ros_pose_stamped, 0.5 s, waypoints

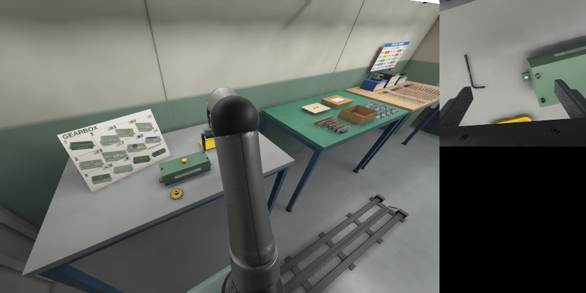R 571 -147 162, 0 0 -100, 17 98 0, 110. Base. Camera 10 112 650, 70 -35 -62, -45 -90 0
pose: {position: {x: 0.5713, y: -0.1475, z: 0.1619}, orientation: {x: -0.088, y: -0.996, z: -0.001, w: 0.001}}
gripper: {position: 0.1100}
base: {forward: 0.0000, left: 0.0000, turn_left: 0.000}

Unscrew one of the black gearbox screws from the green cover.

pose: {position: {x: 0.5742, y: -0.1401, z: 0.1545}, orientation: {x: -0.276, y: -0.961, z: -0.001, w: 0.000}}
gripper: {position: 0.0525}
